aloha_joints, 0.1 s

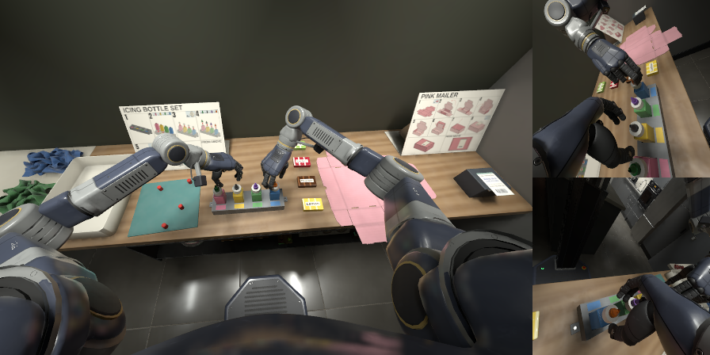R joints 22 66 -75 60 99 -95 -97, 474 -69 155, 0 1 -100, -69 72 0, 48, tips 15 16 124, 24 78 125, 6 79 125, -10 40 66, -21 39 59. L joints 51 69 -91 98 80 -57 -19, 473 102 179, -1 0 -100, -46 89 1, 48, tips 15 -15 124, 24 -78 125, 6 -79 125, -10 -40 66, -21 -39 60. Torso joints 719. Base. Camera 106 -5 709, 57 -4 -82, -7 -100 0
[0.888, 1.200, -1.589, 1.710, 1.395, -0.991, -0.329, 0.50, 0.015, -0.015, 0.124, 0.024, -0.078, 0.125, 0.006, -0.079, 0.125, -0.010, -0.040, 0.066, -0.021, -0.039, 0.060, 0.382, 1.151, -1.306, 1.056, 1.722, -1.661, -1.693, 0.50, 0.015, 0.016, 0.124, 0.024, 0.078, 0.125, 0.006, 0.079, 0.125, -0.010, 0.040, 0.066, -0.021, 0.039, 0.059, 0.719, 0.000, 0.000, 0.000]

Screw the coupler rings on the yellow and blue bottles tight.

[0.882, 1.185, -1.614, 1.772, 1.211, -0.966, -0.042, 0.51, 0.015, -0.015, 0.124, 0.024, -0.078, 0.125, 0.006, -0.079, 0.125, -0.010, -0.040, 0.066, -0.021, -0.039, 0.060, 0.313, 1.157, -1.321, 0.960, 1.712, -1.720, -1.858, 0.50, 0.014, 0.015, 0.124, 0.024, 0.078, 0.125, 0.006, 0.079, 0.125, -0.010, 0.040, 0.066, -0.022, 0.039, 0.059, 0.719, 0.000, 0.000, 0.000]
